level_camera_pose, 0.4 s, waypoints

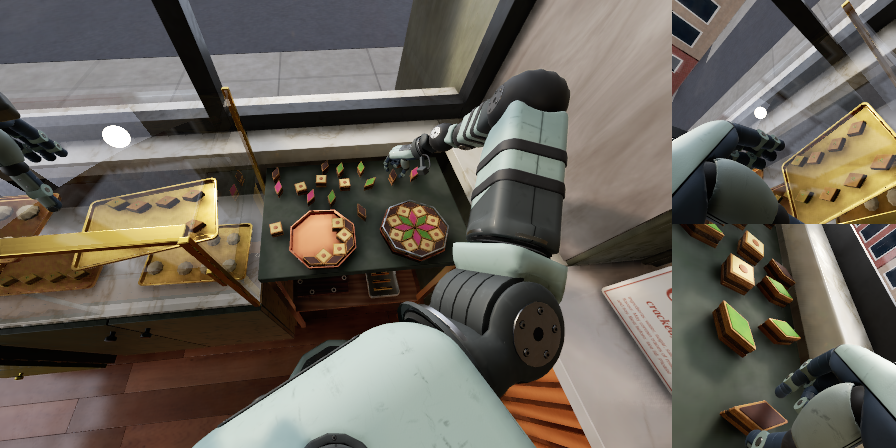R 193 587 566, 0 100 1, -81 -1 58, 22, tips 13 16 104, 13 63 105, 6 37 62, -8 34 56. L -353 223 209, 0 100 0, 50 0 -87, 81, tips 13 10 103, 18 -89 104, 3 -89 105, -11 -90 102. Base. Head -30 58. Camera 616, 0 85 53, 100 0 0
R548647392500600501419499558022t500500500i500500500m500500500r500500500 L412556302500600500550500413081t500500500i500500500m500500500r500500500 B500500500 E500500

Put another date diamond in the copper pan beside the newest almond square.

R548649392500600501419499558012t500507500i500492500
